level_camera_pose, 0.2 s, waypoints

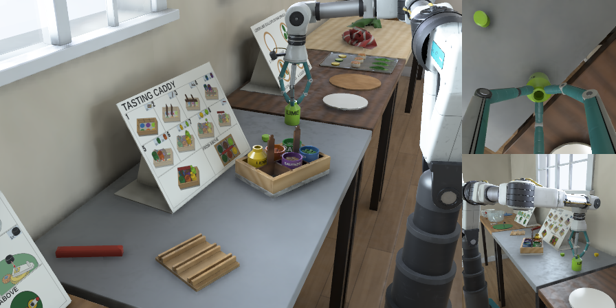R 215 613 1667, 0 100 0, 23 0 97, 21, tips 0 -17 198, 14 8 198, -15 9 198. Base. Camera 693, 0 44 90, 100 0 0
R554653667500600500523500597021t500500500i500500500m500500500 B500500500

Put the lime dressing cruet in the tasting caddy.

R553649663500600500524500597006t500512496i484490494m517490494
